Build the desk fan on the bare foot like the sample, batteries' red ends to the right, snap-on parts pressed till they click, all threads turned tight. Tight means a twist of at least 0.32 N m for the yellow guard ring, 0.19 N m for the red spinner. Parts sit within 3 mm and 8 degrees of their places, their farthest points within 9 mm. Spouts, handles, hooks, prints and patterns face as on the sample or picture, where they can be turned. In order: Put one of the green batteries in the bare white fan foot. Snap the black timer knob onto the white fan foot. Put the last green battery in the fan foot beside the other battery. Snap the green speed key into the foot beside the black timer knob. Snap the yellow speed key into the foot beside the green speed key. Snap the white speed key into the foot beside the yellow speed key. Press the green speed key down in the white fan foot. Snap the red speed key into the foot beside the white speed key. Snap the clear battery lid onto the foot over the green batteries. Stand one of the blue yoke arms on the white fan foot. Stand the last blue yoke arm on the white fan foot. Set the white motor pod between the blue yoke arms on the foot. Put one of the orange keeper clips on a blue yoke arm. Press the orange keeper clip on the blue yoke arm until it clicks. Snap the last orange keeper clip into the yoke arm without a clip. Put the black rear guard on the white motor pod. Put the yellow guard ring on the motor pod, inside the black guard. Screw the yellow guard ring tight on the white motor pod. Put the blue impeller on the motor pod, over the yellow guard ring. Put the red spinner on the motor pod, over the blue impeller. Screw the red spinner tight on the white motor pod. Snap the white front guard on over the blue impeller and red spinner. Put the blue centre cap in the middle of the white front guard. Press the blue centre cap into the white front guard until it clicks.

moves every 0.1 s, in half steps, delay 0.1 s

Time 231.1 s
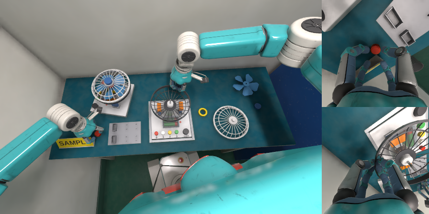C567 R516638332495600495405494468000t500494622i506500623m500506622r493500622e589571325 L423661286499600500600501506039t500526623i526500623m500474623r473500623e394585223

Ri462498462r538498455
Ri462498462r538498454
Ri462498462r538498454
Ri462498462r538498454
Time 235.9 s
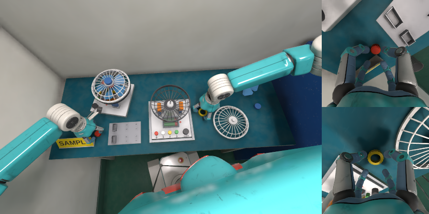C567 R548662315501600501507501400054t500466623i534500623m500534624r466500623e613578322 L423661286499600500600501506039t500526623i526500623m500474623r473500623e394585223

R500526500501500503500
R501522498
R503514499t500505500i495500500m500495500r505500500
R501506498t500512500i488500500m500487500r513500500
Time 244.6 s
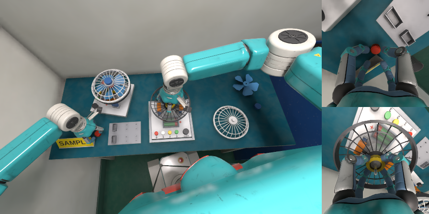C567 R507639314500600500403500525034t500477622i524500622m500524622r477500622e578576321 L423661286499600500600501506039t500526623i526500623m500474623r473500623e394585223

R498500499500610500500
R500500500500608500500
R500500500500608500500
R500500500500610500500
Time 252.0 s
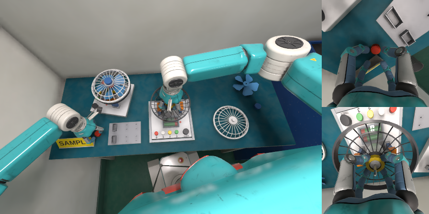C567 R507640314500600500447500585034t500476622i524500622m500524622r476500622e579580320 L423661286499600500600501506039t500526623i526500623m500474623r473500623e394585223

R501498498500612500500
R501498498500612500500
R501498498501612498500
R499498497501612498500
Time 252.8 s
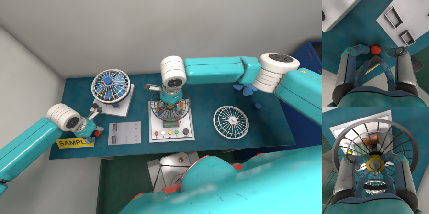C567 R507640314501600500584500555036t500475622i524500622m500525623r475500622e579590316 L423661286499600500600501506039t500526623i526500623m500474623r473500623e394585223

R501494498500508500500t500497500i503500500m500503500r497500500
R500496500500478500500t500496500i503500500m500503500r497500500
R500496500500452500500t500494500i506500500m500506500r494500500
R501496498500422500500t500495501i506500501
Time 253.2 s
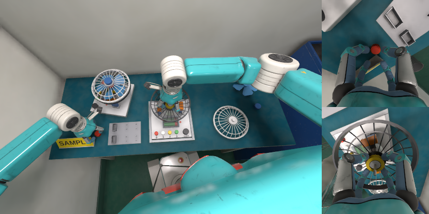C567 R507640314500600500583500556044t500471622i528500622m500528623r471500622e579590316 L423661286499600500600501506039t500526623i526500623m500474623r473500623e394585223

R501498498500400500500r496500501
R501498498500392500500m500502501e500470513
R501498498499388502500t500499500
R501496498499386502500i501500500m500501500
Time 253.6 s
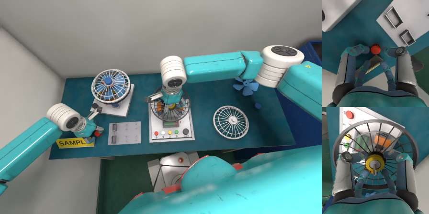C567 R507640314501600500524500597053t500467623i533500623m500533623r466500623e579586318 L423661286499600500600501506039t500526623i526500623m500474623r473500623e394585223

R501498498500388500500
R501496498500390500500
R501498498500388500500
R500498500499388502500e498474508
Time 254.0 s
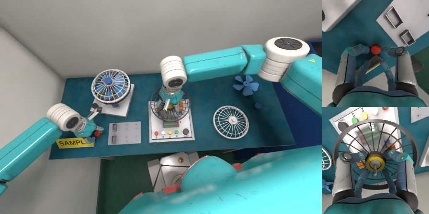C567 R507639314501600500445500584054t500466623i534500623m500533623r466500623e579581320 L423661286499600500600501506039t500526623i526500623m500474623r473500623e394585223

R501498498499386502500
R501496498500390500500
R501498498500388500500
R500498500500388500500
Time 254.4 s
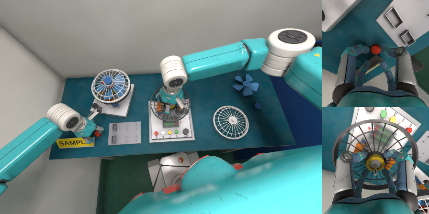C567 R507640314501600500401501516054t500466623i534500623m500534623r466500623e578576321 L423661286499600500600501506039t500526623i526500623m500474623r473500623e394585223

R501498498499388502500
R501496498499388502500
R501496498502388501500e495478504
R499498497502388501500
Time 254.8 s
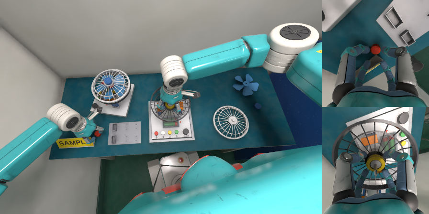C567 R507640314500600500416500446054t500466623i534500623m500534623r466500623e578573322 L423661286499600500600501506039t500526623i526500623m500474623r473500623e394585223

R501498498500388500500
R503498499500390500500
R501496498500388500500
R499496497500388500500
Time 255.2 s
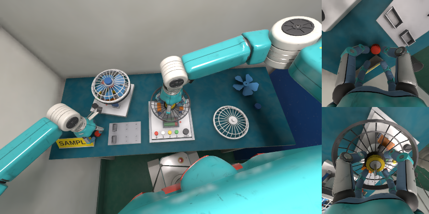C567 R507640314500600500492500400054t500466623i534500623m500534623r466500623e577570323 L423661286499600500600501506039t500526623i526500623m500474623r473500623e394585223

R500498500500388500500
R500498500499386502500e495484502
R501498498499388502500
R501496498500388500500
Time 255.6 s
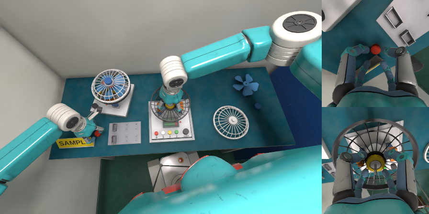C567 R507640314500600500569500427054t500466623i534500623m500534623r466500623e576567323 L423661286499600500600501506039t500526623i526500623m500474623r473500623e394585223

R501498498500392500500t500504500i496500500m500496500r505500500
R501498498500410500500t500512500i488500500m500488500r512500500
R501498498500436500500
R501496498499464502500t500508497i488500496m500488496r513500495
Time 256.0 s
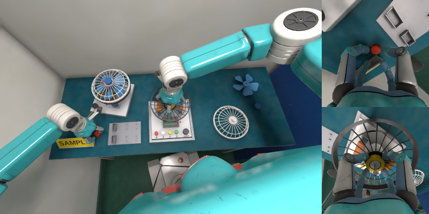C567 R507640314501600500599499484045t500471623i530500623m500530623r471500623e575565323 L423661286499600500600501506039t500526623i526500623m500474623r473500623e394585223

R501498498t500517491i474500486m500474486r527500485
R501500498500498500500t500526484i464500475m500463475r538500474
Rt500527484i463500474m500462474r538500473
Rt500529482i461500471m500461471r540500470
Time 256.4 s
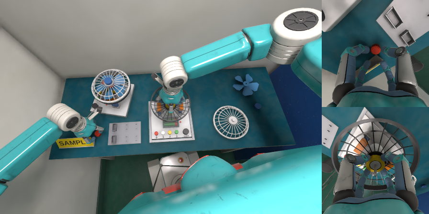C567 R507640314500600500600500500034t500476622i524500622m500524622r476500622e576565323 L423661286499600500600501506039t500526623i526500623m500474623r473500623e394585223

Rm500460470r541500469
Rt500529481
hold
Ri460500471
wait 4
R501496498500522500500
R501496498500548500500
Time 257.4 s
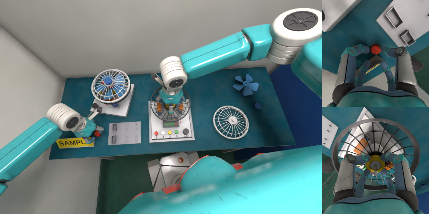C567 R507640314500600500600500500034t500477621i524500622m500524622r476500622e575565323 L423661286499600500600501506039t500526623i526500623m500474623r473500623e394585223

R501496498500578500500e500502500
R501496498500598500500
R501496498501606498500
R501496498501608498500
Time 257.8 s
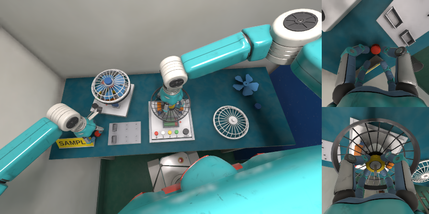C567 R507640314500600500591500459034t500477621i524500622m500524622r476500622e576566323 L423661286499600500600501506039t500526623i526500623m500474623r473500623e394585223

R501498498500608500500
R501498498502608501500
R501496498501610498500e503506499
R501498498501608498500
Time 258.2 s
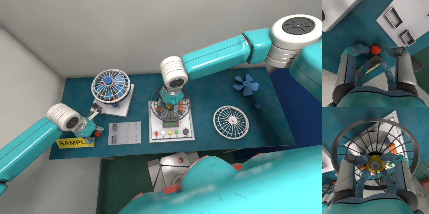C567 R507640314500600500524500403034t500477621i524500622m500524622r476500622e577569323 L423661286499600500600501506039t500526623i526500623m500474623r473500623e394585223

R498498499500608500500
R499496497500608500500
R501496498500610500500
R500498500501610498500e499510497
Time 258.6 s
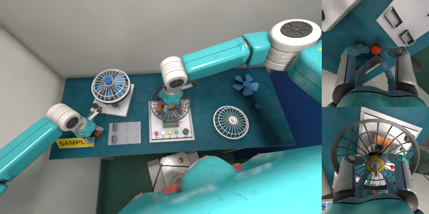C567 R507640314500600500448500415034t500477621i524500622m500524622r476500622e577572322 L423661286499600500600501506039t500526623i526500623m500474623r473500623e394585223

R500498500501608498500
R501496498500608500500
R501498498500608500500
R501498498500610500500
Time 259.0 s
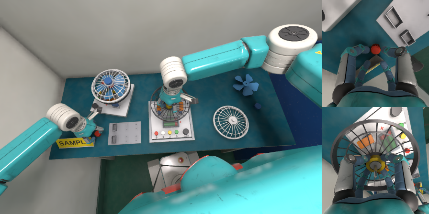C567 R507640314500600500402500479034t500477621i524500622m500524622r476500622e578574322 L423661286499600500600501506039t500526623i526500623m500474623r473500623e394585223

R501498498501610498500
R499496497500608500500e500514496
R499496497500608500500
R500496500500610500500
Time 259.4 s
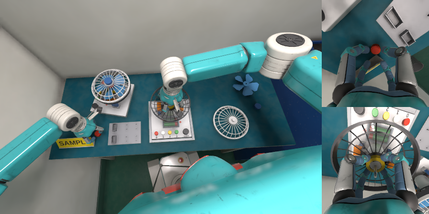C567 R507640314500600500417500556034t500477621i524500622m500524622r476500622e578578321 L423661286499600500600501506039t500526623i526500623m500474623r473500623e394585223

R501498498500610500500
R501498498500608500500
R501496498501608498500e501518494
R500496500501604498500
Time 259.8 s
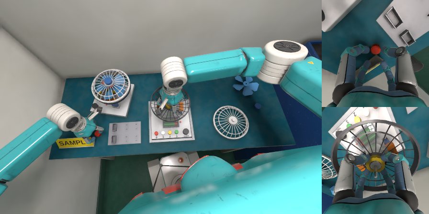C567 R507640314500600500473500596034t500477621i524500622m500524622r476500622e579583319 L423661286499600500600501506039t500526623i526500623m500474623r473500623e394585223

R499498497500586500500
R501498498500566500500
R501496498500554500500
R501496498500552500500
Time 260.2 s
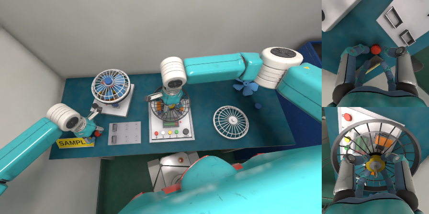C567 R507641314500600500545500589034t500477621i524500622m500524622r476500622e579587317 L423661286499600500600501506039t500526623i526500623m500474623r473500623e394585223

R501496498500552500500
R501498498500552500500t500522488i468500480m500467479r533500479
R501498498502552501500t500508497i488500495m500487495r513500495e500508496
R501496498502548501500t500499500i501500500m500501500r499500500
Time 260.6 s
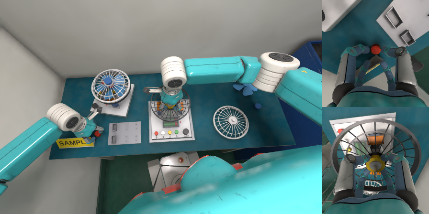C567 R507641314500600500576500565034t500477621i524500622m500524622r476500622e579590316 L423661286499600500600501506039t500526623i526500623m500474623r473500623e394585223

R500494500500530500500t500498500i502500500m500502500r498500500
R499494497500506500500t500498500i502500500m500503500r498500500
R501494498500478500500t500497500i503500500m500503500r497500500
R501496498500454500500t500494500i506500500m500506500r493500500
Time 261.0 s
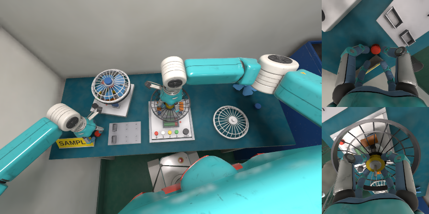C567 R507640314500600500588500547040t500474622i527500622m500527622r473500623e579591315 L423661286499600500600501506039t500526623i526500623m500474623r473500623e394585223

R500498500500426500500t500494501i506500501
R501498498500402500500m500504501
R501498498500392500500
R501498498500392500500t500499500e500470513
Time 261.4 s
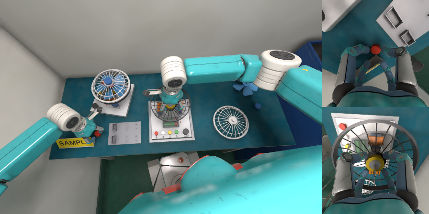C567 R507640314500600500554500584051t500468623i532500623m500532623r467500623e579588317 L423661286499600500600501506039t500526623i526500623m500474623r473500623e394585223

R501496498500392500500t500499500i501500500
R500496500499392502500
R501498498499392502500
R501498498500392500500
